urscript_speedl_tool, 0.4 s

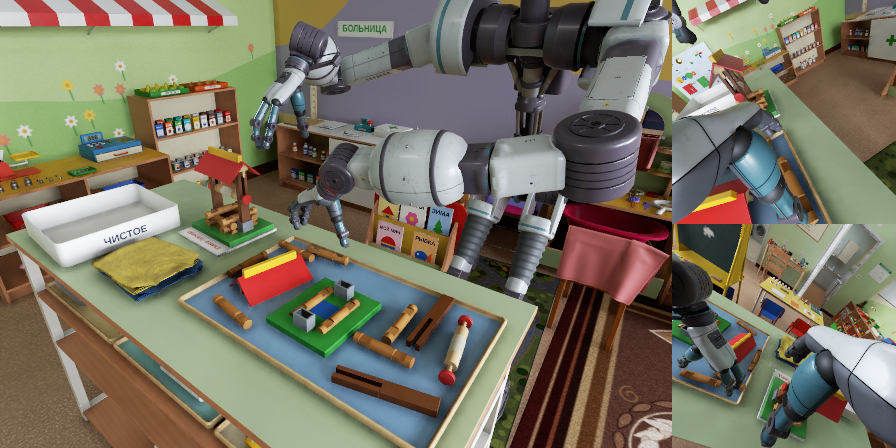R -131 271 1054, 0 100 0, -67 0 -75, 119, tips 21 -14 152, 30 130 154, 6 130 155. L -34 488 940, 9 99 14, 74 2 -67, 119, tips 21 20 149, 30 -135 151, 6 -135 152. Camera 563, 0 44 90, 100 -1 0

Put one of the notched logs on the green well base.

speedl(in_tool([0.000, 0.000, 0.000, 0.00, 0.00, 0.00]), a=5) # right
rq_move(0) # right
set_thumb([0.000, 0.000, 0.000]) # right
set_index([0.000, 0.000, 0.000]) # right
set_middle([0.000, 0.000, 0.000]) # right
speedl(in_tool([-0.020, 0.037, -0.011, 0.07, 0.43, -0.07]), a=5) # left
rq_move(0) # left
set_thumb([0.000, 0.000, 0.000]) # left
set_index([0.000, 0.000, 0.000]) # left
set_middle([0.000, 0.000, 0.000]) # left
